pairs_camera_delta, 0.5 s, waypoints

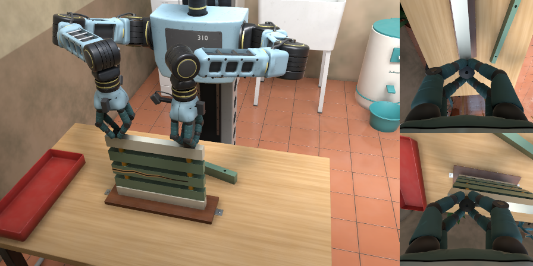R -224 -8 991, 3 80 60, 99 3 -10, 5, tips 18 -10 131, 19 11 131, -19 11 131, -19 -10 131. L -31 18 944, 4 80 60, 37 -57 74, 0, tips 19 9 130, 19 -6 129, -19 -8 129, -19 8 129. Base. Camera 839, -4 -80 -60

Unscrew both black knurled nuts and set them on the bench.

R: position x=+1 y=-1 z=+0 rotation rx=-2.4 ry=-60.6 rz=-45.1 grip=-5 thumb thumb_x=+0 thumb_y=+4 thumb_z=-2 index index_x=+0 index_y=-6 index_z=-2 middle middle_x=+0 middle_y=-5 middle_z=-2 ring ring_x=+0 ring_y=+6 ring_z=-2 | L: position x=+0 y=-1 z=+0 rotation rx=-3.0 ry=-60.2 rz=-45.1 thumb thumb_x=+0 thumb_y=-5 thumb_z=-2 index index_x=+0 index_y=+8 index_z=-3 middle middle_x=+0 middle_y=+8 middle_z=-3 ring ring_x=+0 ring_y=-9 ring_z=-3 | base forward=+0 left=+0 turn_left=+0.0
